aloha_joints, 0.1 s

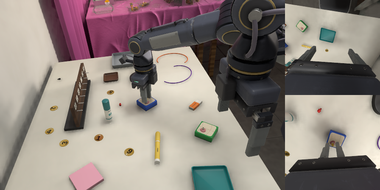R joints -6 60 -63 62 37 70 173, 569 -426 48, 0 1 -100, -59 -81 0, 22. L joints -40 33 -4 75 -14 85 39, 446 -6 269, 0 0 -100, 0 100 0, 110. Torso joints 424. Base. Camera 644 296 598, -7 -80 -59, -99 14 -8
[-0.692, 0.573, -0.072, 1.303, -0.244, 1.480, 0.676, 1.00, -0.108, 1.053, -1.098, 1.077, 0.639, 1.216, 3.028, 0.20, 0.424, 0.000, 0.000, 0.000]

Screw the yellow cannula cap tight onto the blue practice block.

[-0.692, 0.572, -0.072, 1.304, -0.244, 1.479, 0.676, 1.00, -0.116, 1.023, -1.082, 1.080, 0.599, 1.219, 2.897, 0.30, 0.424, 0.000, 0.000, 0.000]
